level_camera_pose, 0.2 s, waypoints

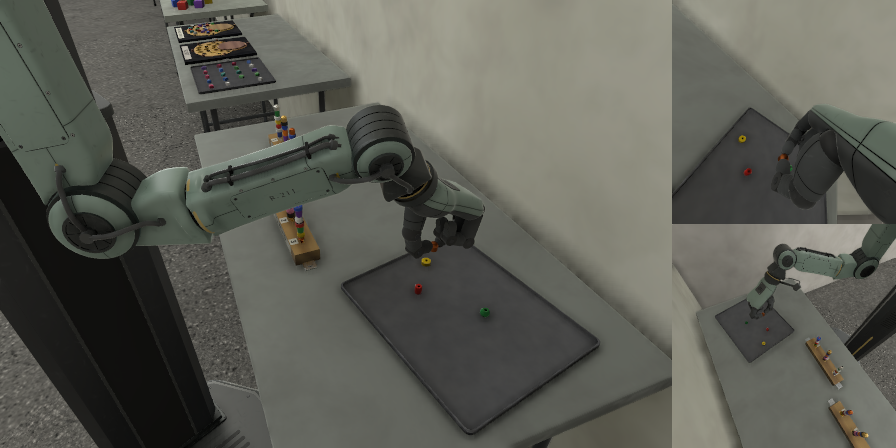R 144 477 545, 1 100 -1, 88 -1 47, 2, tips 23 40 128, 24 69 130, 8 54 78, -13 50 69. Base. Camera 594, -2 61 79, 100 3 0
R536619386501600499588499547002t500500500i500500500m500500500r500500500 B500500500

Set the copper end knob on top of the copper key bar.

R525617394500600500581500559001t500503499i500498499
